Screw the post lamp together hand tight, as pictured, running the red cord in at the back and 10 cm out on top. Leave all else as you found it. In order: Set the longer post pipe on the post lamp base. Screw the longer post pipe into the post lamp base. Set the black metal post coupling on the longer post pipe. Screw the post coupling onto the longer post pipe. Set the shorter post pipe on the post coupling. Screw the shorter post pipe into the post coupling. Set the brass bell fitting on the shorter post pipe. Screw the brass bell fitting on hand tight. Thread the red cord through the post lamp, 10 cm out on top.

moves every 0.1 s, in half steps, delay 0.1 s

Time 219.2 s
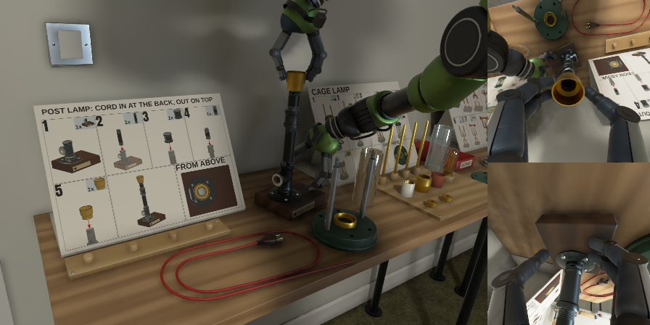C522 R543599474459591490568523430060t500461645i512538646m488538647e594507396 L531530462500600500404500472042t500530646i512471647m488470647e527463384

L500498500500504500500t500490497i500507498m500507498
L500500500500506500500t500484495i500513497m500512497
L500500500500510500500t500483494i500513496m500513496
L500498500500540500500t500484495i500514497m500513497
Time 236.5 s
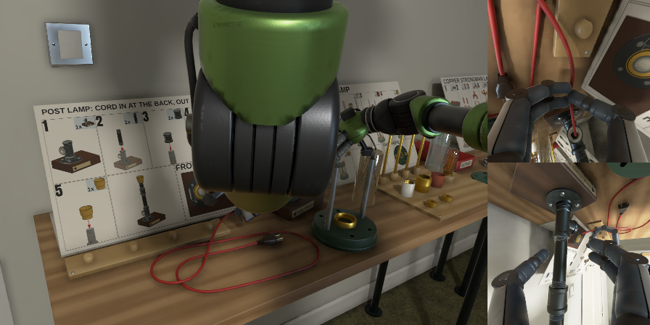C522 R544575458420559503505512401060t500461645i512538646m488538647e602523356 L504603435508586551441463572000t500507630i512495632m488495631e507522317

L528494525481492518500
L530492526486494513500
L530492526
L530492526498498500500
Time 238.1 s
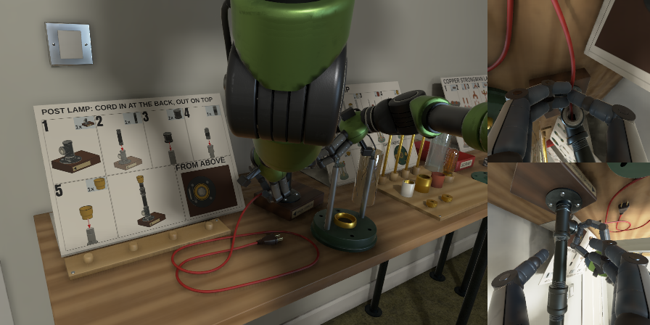C522 R544575458420559503505512401060t500461645i512538646m488538647e602523356 L520598451507586551437464569000t500507630i512495632m488495631e513516335

hold
hold
hold
Lt500494496
L495502495500498498500t500498498i500501498m500501498
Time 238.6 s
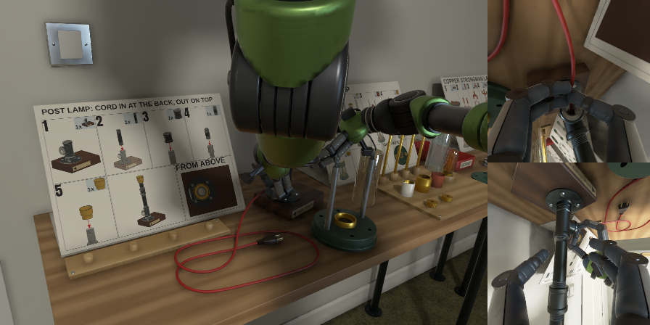C522 R544575458420559503505512401060t500461645i512538646m488538647e602523356 L522598452507586551437464569000t500507630i512495632m488495631e513516336

L487508488499492494500t500507499i500492499m500492499
L475518481498486488500t500513500i500486499m500486499
L468524474495480487500t500514500i500486499m500486500
L466526473495478485500i500490499
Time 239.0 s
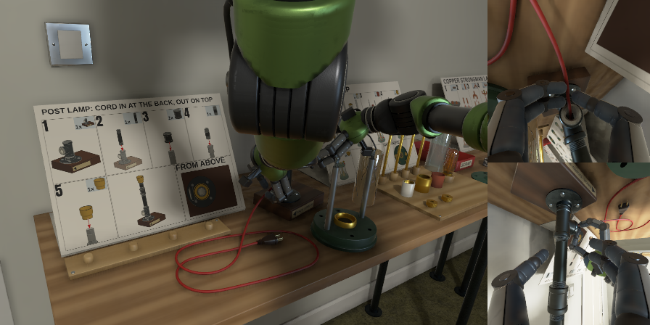C522 R544575458419559503505512401060t500461645i512538646m488538647e602523356 L520599451508586551433467567012t500515629i512486631m488486630e513516336

L473520479495482487500t500504500i500496500
L481514486
L490506492
hold
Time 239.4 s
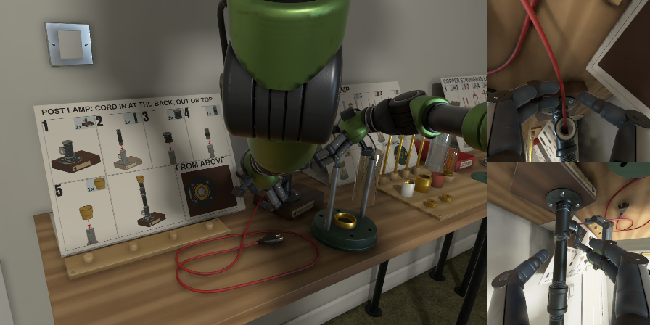C522 R544575458420559503505512401060t500461645i512538646m488538647e602523356 L516603448509586549425473561024t500521629i512480630m488480631e512516335

hold
hold
L501500494497492497500t500496500i500504500m500504500
L503502493495486495500t500495500i500505500m500505500
L506502491494478493500t500495500i500505500m500505500
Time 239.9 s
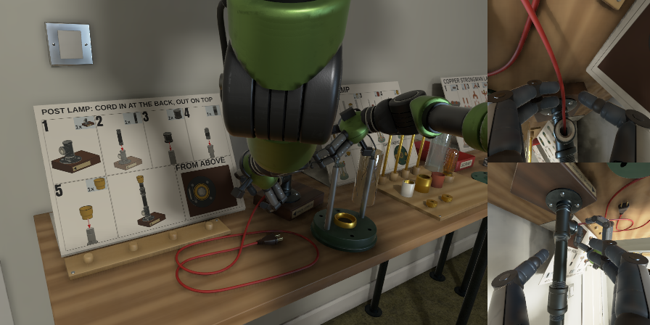C522 R544575458420559503505512401060t500461645i512538646m488538647e602523356 L515603448509587549424474560023t500521629i512480630m488480631e511516335

L508502490492476491500t500495500i500505500m500505500
L507502492494482493500t500495500i500505500m500505500
Lt500495500i500505500m500505500
Lt500495500i500505500m500505500
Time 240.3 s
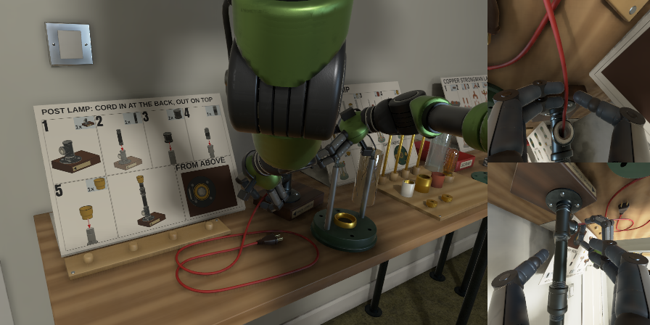C522 R544575458420559503505512401060t500461645i512538646m488538647e602523356 L516604447508588547417479552010t500514629i512486631m488487631e513516337

Lt500495500i500505500m500505500
Lt500495500i500505500m500505500
Lt500495500i500505500m500505500
Lt500499499i500506499m500506499
L500498498502502500500t500498498i500502498m500502498
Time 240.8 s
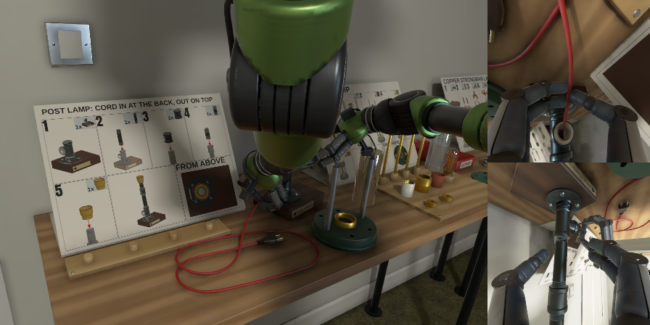C522 R544575458420559503505512401060t500461645i512538646m488538647e602523356 L517604446507588547416480551001t500510631i512491632m488491632e513516337

L503496503506512499500t500495496i500504497m500504497
L506492509512526498500t500492496i500505497m500505497
L512488516516536497500t500491496i500506497m500506497
L517484521518538496500t500492496
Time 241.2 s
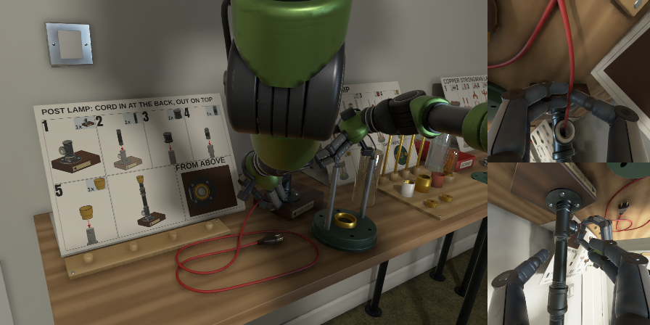C522 R544575458419559503505512401060t500461645i512538646m488538647e602523356 L517603447512587549420479556001t500510630i512492631m488492631e512516336

L519480524516532497500
L521480524512524498500
L516484519508516498500
L510488510
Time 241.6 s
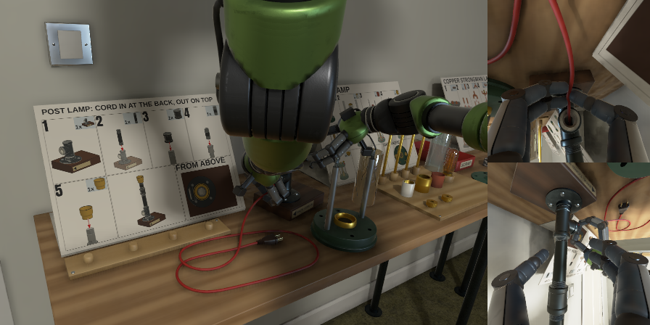C522 R544575458420559503505512401060t500461645i512538646m488538647e602523356 L520601451521583552430475567000t500509630i512492631m488492631e511516336

hold
hold
hold
L499500496500498500500
L496502493498496500500t500497497i500502498m500501498
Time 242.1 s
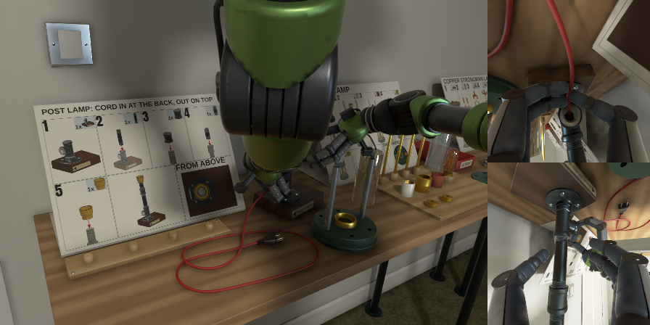C522 R544575458420559503505512401060t500461645i512538646m488538647e602523356 L521600452523582553432475569000t500509630i512492631m488492631e511516336

L491506486494488501500t500506499i500494499m500493499
L482510475490478502500t500511499i500489499m500488499
L479514468488472501500t500512500i500489500m500488500
L476518464486468501500t500508500m500493500
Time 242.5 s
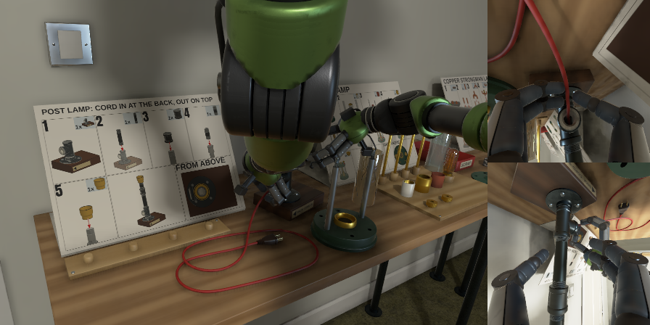C522 R544575458419559503505512401060t500461645i512538646m488538647e602523356 L520601450519584552427476564014t500516629i512485630m488485630e511516336

L476518464486468501500t500503500
L476518466486468503500i500499500
L482514473490476502500
L488510480492482502500
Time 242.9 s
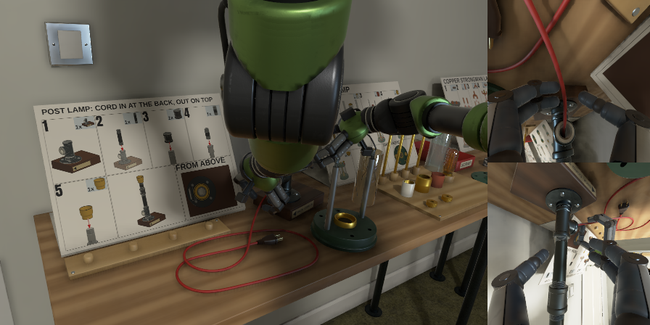C522 R544575458420559503505512401060t500461645i512538646m488538647e602523356 L516604445510587548417480553024t500521629i512480631m488480631e512517335

hold
hold
hold
hold
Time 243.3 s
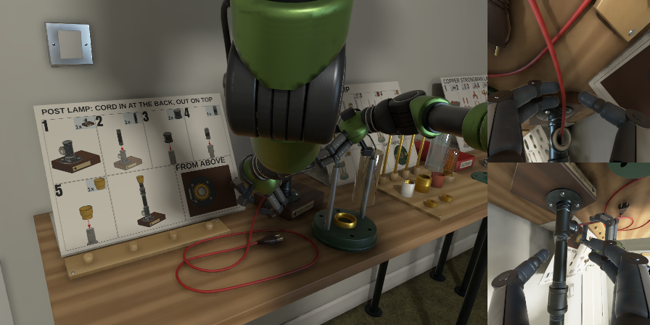C522 R544575458420559503505512401060t500461645i512538646m488538647e602523356 L515605444507588546414481548024t500521629i512480631m488480631e512516335

L501496496498494500500t500496500i500504500m500504500
L505494495494486501500t500495500i500505500m500505500
L509492492492480500500t500495500i500505500m500505500
L509492492490476500500t500495500i500505500m500505500
L507494492492482502500t500495500i500505500m500505500
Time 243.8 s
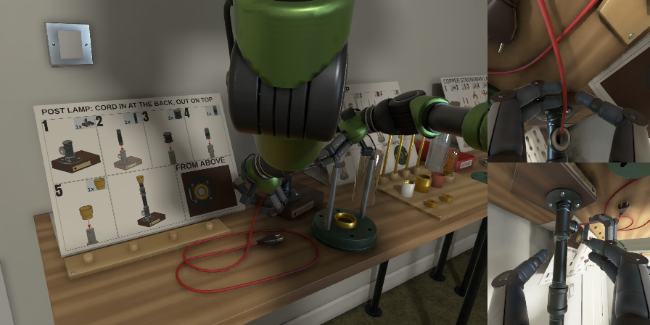C522 R544575458420559503505512401060t500461645i512538646m488538647e602523356 L515605443504589545412482544015t500517629i512484631m488484631e513516337

Lt500495500i500505500m500505500
L501496496t500495500i500505500m500505500
Lt500495500i500505500m500505500
Lt500495500i500505500m500505500
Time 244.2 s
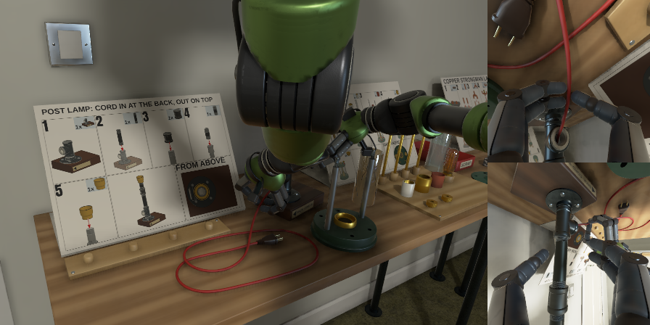C522 R544575458419559503505512401060t500461645i512538646m488538647e602523356 L516604443500591542409483538004t500511629i512490631m488490631e515515339

Lt500495500i500506500m500505500
Lt500499499i500506499m500506499
L500498498502502500500t500498498i500502498m500502498
L501498504506512499500t500494496i500504497m500504497
L502498508510524498500t500492496i500505497m500505497
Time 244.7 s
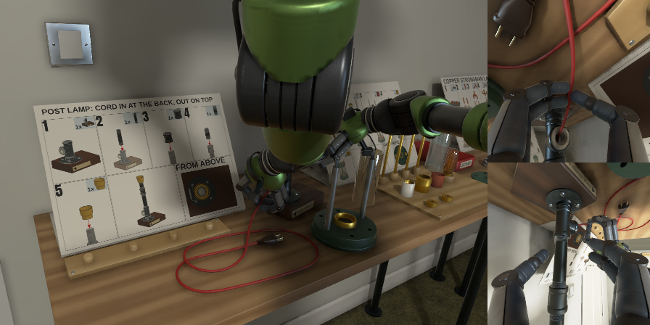C522 R544575458419559503505512401060t500461645i512538646m488538647e602523356 L516604442500591542409483538001t500511631i512492632m488492632e515515339

L503496514514534497500t500491495i500506496m500506496
L506494517518538496500
L508492519518538496500m500506497
L512490520518536496500
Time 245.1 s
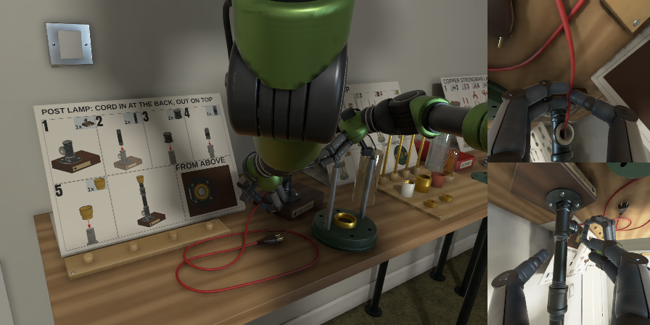C522 R544575458420559503505512401060t500461645i512538646m488538647e602523356 L517604445509588547416481552000t500509630i512492631m488493631e513516336

L515486523514530497500
L518484527512524498500
L518482527509518496500
L518480527507514496500
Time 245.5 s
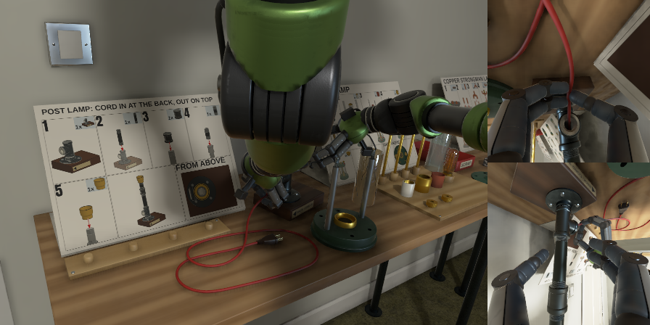C522 R544575458420559503505512401060t500461645i512538646m488538647e602523356 L519602449518584551425478563000t500509630i512492631m488493631e511517335

L514484517
L508490510504506499500
hold
hold
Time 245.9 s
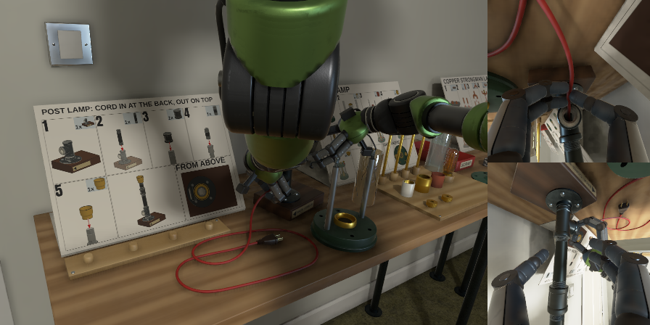C522 R544575458420559503505512401060t500461645i512538646m488538647e602523356 L521600452522582552428477566000t500509630i512492631m488493631e511516336

L500496498500500500500
hold
hold
hold
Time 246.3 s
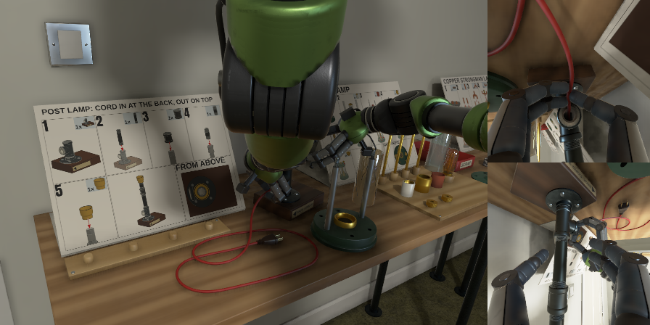C522 R544575458420559503505512401060t500461645i512538646m488538647e602523356 L521600452522582552428477566000t500509630i512492631m488493631e511516337

L499500494498498500500i500506497
L498500492498494500500t500497497i500502498m500501498
L495504485494486501500t500505499i500494499m500493499
L489506478490478502500t500511499i500489499m500488499
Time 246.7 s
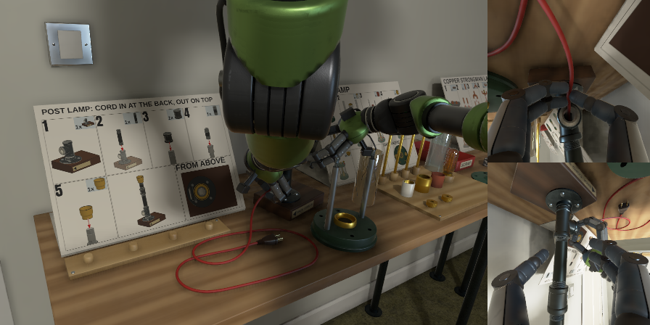C522 R544575458420559503505512401060t500461645i512538646m488538647e602523356 L521600452521583552427477565001t500510630i512491631m488492631e511516337

L486508472488474502500t500512500i500488500m500488500
L486510470486470503500t500508500m500492500
L486510470486470503500i500497500
L486510472486468503500m500499500
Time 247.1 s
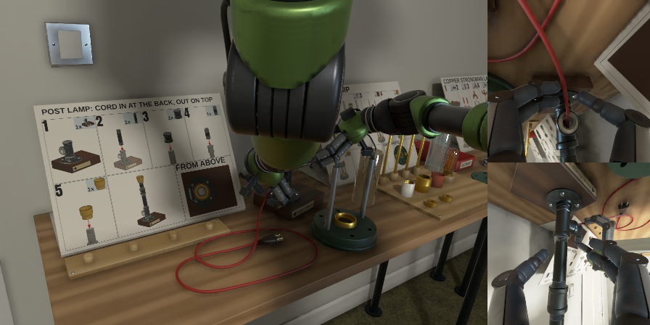C522 R544575458420559503505512401060t500461645i512538646m488538647e602523356 L519602448513586549419480556024t500521629i512480631m488480631e512516336

L486510470486468503500
L486510472486470503500
L489508476488476502500
L490504482492482502500
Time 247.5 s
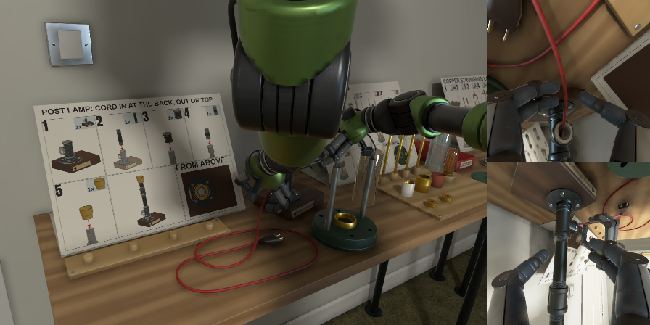C522 R544575458420559503505512401060t500461645i512538646m488538647e602523356 L517604444504590544411483543024t500522629i512480630m488480630e514516337

L494502489
hold
L499500496498498500500
hold
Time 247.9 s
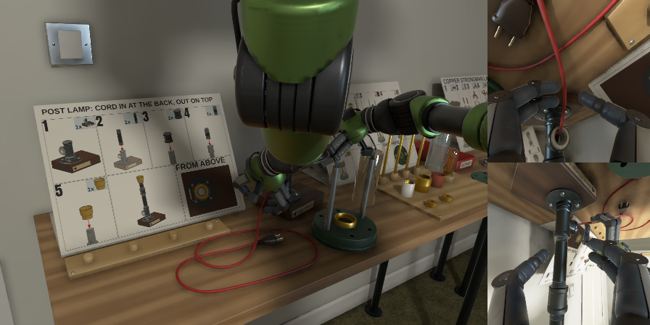C522 R544575458419559503505512401060t500461645i512538646m488538647e602523356 L516604442501591542409483538024t500522629i512480630m488480631e514515338

hold
hold
L503498493498490498500t500495500i500505500m500505500
L506500491495484497500
L507500492495484497500t500495500i500505500m500505500
